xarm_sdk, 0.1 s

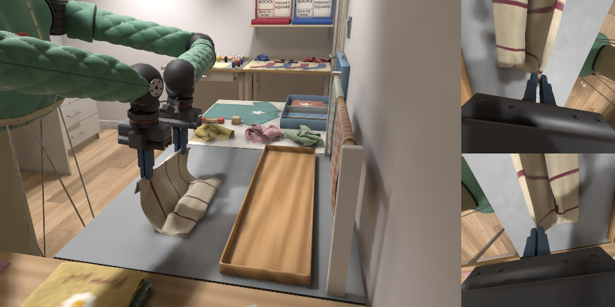R 587 -310 128, -6 1 -100, 98 -16 -6, 2. L 617 -108 110, -6 0 -100, -98 16 6, 8. Base. Camera 875 -1063 494, -11 92 -38, 99 12 -1
right.set_servo_cartesian([586.7, -309.6, 128.4, -176.7, 0.2, 80.6])
right.set_gripper_position(16)
left.set_servo_cartesian([616.6, -108.0, 109.8, 176.8, -0.6, -99.4])
left.set_gripper_position(62)
base.move(0.0, 0.0, 0.0)

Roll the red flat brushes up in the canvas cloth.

right.set_servo_cartesian([608.2, -312.0, 135.4, -174.9, 0.4, 80.8])
right.set_gripper_position(0)
left.set_servo_cartesian([634.7, -110.1, 115.7, 174.8, -0.5, -98.8])
left.set_gripper_position(35)
